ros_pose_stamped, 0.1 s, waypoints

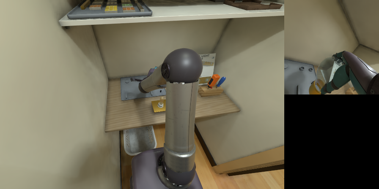R 648 -40 1085, 53 -31 -79, 67 -41 62, 96, tips 15 -14 122, 21 106 124, 4 102 126, -12 99 122, -28 97 106. Base. Camera 20 142 1612, 65 -10 -75, -15 -99 0
pose: {position: {x: 0.6478, y: -0.0402, z: 1.0853}, orientation: {x: 0.822, y: 0.465, z: 0.165, w: 0.283}}
gripper: {position: 0.0960}
thumb: {thumb_x: 0.0145, thumb_y: -0.0139, thumb_z: 0.1221}
index: {index_x: 0.0214, index_y: 0.1060, index_z: 0.1241}
middle: {middle_x: 0.0038, middle_y: 0.1017, middle_z: 0.1255}
ring: {ring_x: -0.0121, ring_y: 0.0987, ring_z: 0.1217}
little: {little_x: -0.0278, little_y: 0.0972, little_z: 0.1060}
base: {forward: 0.0000, left: 0.0000, turn_left: 0.000}

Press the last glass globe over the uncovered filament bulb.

pose: {position: {x: 0.5683, y: -0.0701, z: 1.0997}, orientation: {x: 0.850, y: 0.415, z: 0.141, w: 0.293}}
gripper: {position: 0.0878}
thumb: {thumb_x: 0.0132, thumb_y: 0.0171, thumb_z: 0.1262}
index: {index_x: 0.0205, index_y: 0.0905, index_z: 0.1286}
middle: {middle_x: 0.0045, middle_y: 0.0932, middle_z: 0.1264}
ring: {ring_x: -0.0121, ring_y: 0.0947, ring_z: 0.1226}
little: {little_x: -0.0280, little_y: 0.0987, little_z: 0.1053}
base: {forward: 0.0000, left: -0.0004, turn_left: 0.000}
